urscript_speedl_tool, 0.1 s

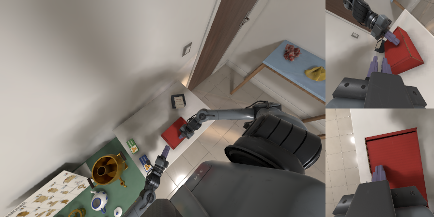R 142 873 113, -31 91 -28, -68 -1 73, 0. L 32 792 27, 43 19 88, 19 94 -29, 15. Base. Head -43 68. Camera 964, 0 93 38, 100 0 0

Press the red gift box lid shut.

speedl(in_tool([0.024, 0.000, -0.053, 0.00, 0.00, 0.00]), a=5) # right
rq_move(255) # right
speedl(in_tool([0.000, 0.000, 0.000, 0.00, 0.00, 0.00]), a=5) # left
rq_move(215) # left
set_base([0.000, 0.000, 0.00])
set_head([0.00, 0.00])
